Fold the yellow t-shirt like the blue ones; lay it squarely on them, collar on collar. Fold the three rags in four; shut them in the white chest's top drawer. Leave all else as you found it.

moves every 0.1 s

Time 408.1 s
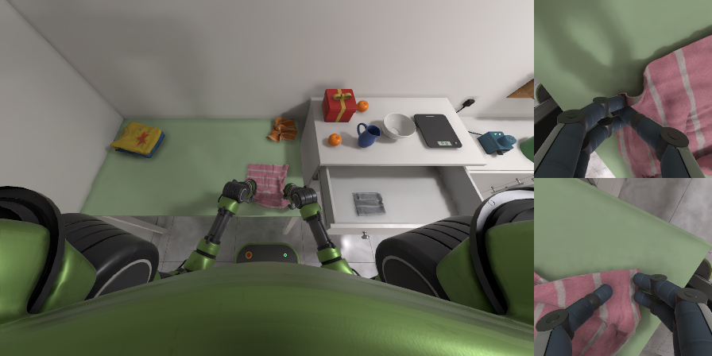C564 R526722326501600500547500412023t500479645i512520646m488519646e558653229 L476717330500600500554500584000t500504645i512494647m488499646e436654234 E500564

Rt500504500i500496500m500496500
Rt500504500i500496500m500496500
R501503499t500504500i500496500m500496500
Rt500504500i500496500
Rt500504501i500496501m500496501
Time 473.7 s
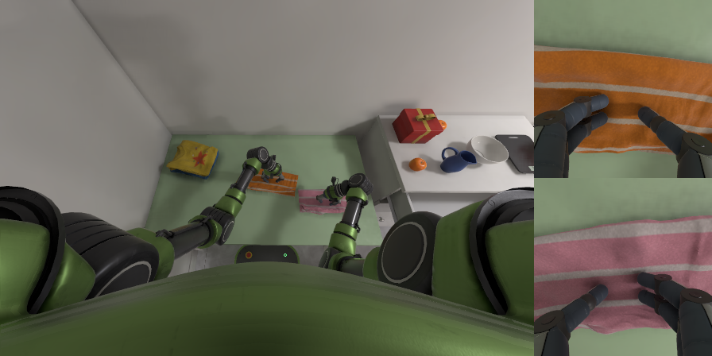C565 R574722326500600499600500493034t500474646i512525647m488525647e552655249 L504722356500600500598500483034t500526645i512475646m488475647e454649280 E500564

R499503499 L500501499
L500501500
L500502500
R500502499
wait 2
L499502499
hold
Ri500501501
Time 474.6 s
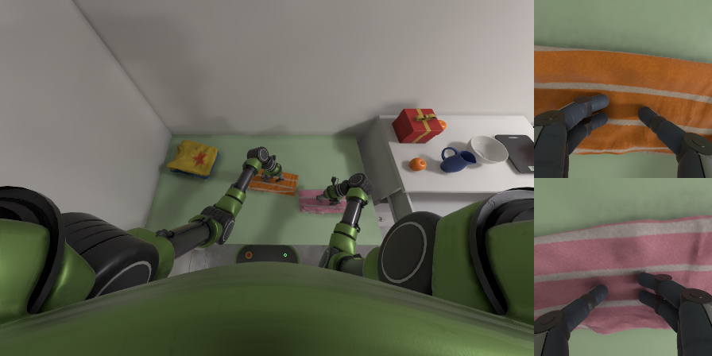C564 R574722326500600499600500493034t500474646i512525646m488525646e552655249 L504722356500600500598500483034t500526645i512475646m488475646e455649281 E500564

Rm500501501
Rt500501500
Li500500501
Rt500505500i500495500m500495500 Lt500495500i500504500m500504500
Rt500505500
Rt500505500i500495500m500495500 Li500505500m500504500
R499502499t500505500i500495500m500495500 Lt500496500i500505500m500504500
Rt500505500i500495500m500495500 Lt500496500m500504500
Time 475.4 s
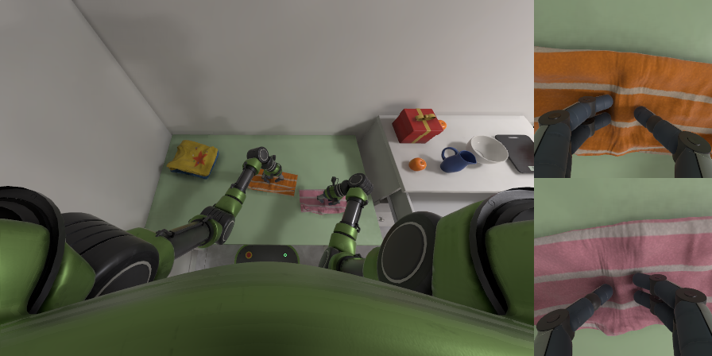C564 R574722326500600499600500493023t500479645i512520646m488519647e552655249 L504722357500600501598500483025t500522645i512480646m488479646e455649281 E500564

Rt500505500i500495500m500495500 Lt500496500i500504500m500504500
Rt500505500i500495500m500495500 Lt500496500i500504500m500504500
Rt500505500i500496500m500495500 Lt500496500i500504500m500504500
Rt500505500i500496500m500495500 Lt500496500i500504500m500504500
R499503499t500505500i500496500m500495500 Lt500496500i500504500m500504500
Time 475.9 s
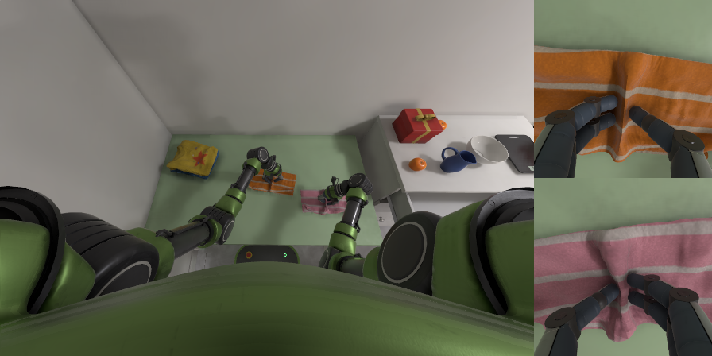C564 R574722326500600500600500493008t500487645i512513646m488512646e552655249 L504722356500600501598500483013t500515645i512486646m488485646e455649281 E500564

Rt500505500i500496500m500495500 Lt500496501i500504501m500504501
R499502499t500504500i500496500m500495500 L500503499t500496501i500504501m500504501
Rt500504500i500496500m500495500 Lt500496500i500505500m500504500
Rt500504500i500496500m500495500 L499503499t500495500i500506500m500506500
Rt500505500i500495500m500494500 Lt500495500i500506500m500506500
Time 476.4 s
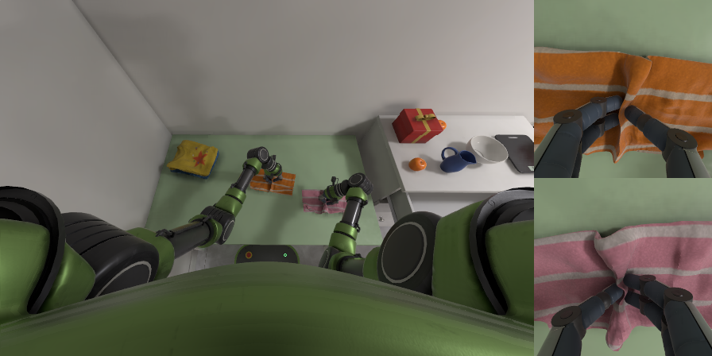C564 R574722326500600500600500493000t500492646i512509647m488508647e552655249 L504722357500600501598500483002t500510646i512492647m488491647e455649281 E500564

Rt500499500i500495500m500499500 L499502499t500495500i500505500
Rt500499499i500494499m500499499 L499502498t500499500i500506500m500506500
Ri500493499 Li500507499m500507499
Ri500494499 Lm500507499
R499502498t500507497i500495497m500494497 Lt500493497i500505497m500505497
Rt500515494i500491495m500488495 Lt500485494i500510495m500510495
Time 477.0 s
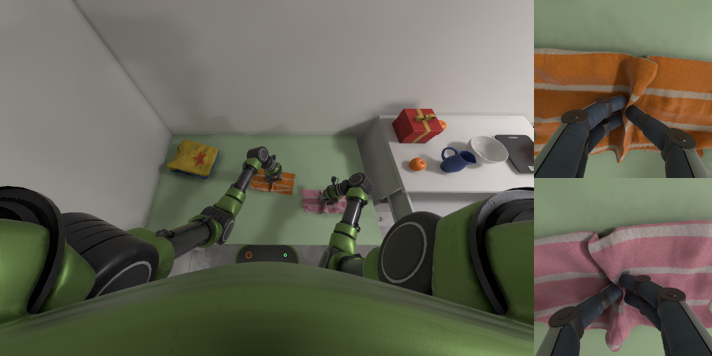C564 R574722326500600500600500493000t500490645i512504647m488507647e552655249 L504722357500600501598500483000t500511647i512495648m488494648e455649281 E500564

Rt500520490i500486492m500484493 L500502498t500478489i500515492m500515492
Lt500477489i500517492m500516492
Lt500479489
hold
hold
R500498499500501500500 L499497499
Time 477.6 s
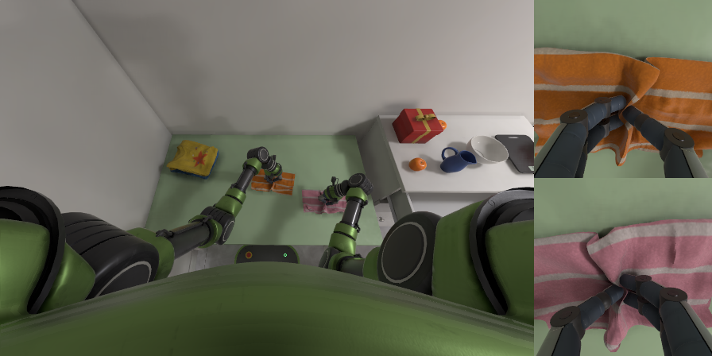C564 R574722326500600499600500493000t500492644i512505646m488506646e552655249 L504722356500600501598500483000t500508646i512495647m488495647e455649281 E500564

R499493499 L499492499
R499485500501502500500 L499485499i500517491
R498478500501503500500 L499479499
R497473501501504499500 L498474498
R496470502500505499500 L498471498
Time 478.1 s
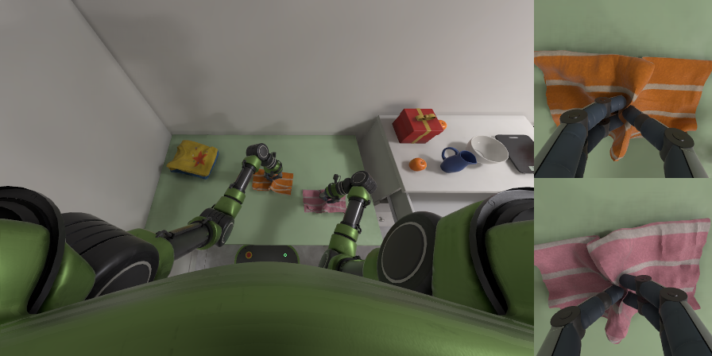C565 R573714326500600500599500489000t500492644i512505646m488505646e551655247 L504714356500600501598500483000t500508645i512495647m488495647e454649279 E500564

R495470503500506500500 L498470499499499500500
R494470504500507500500 L498470499499498500500
R493471506500507500500 L498471499500497500500
R492471507500508500500 L498472499500496500500
R490472508500508500500 L498472499500496500500
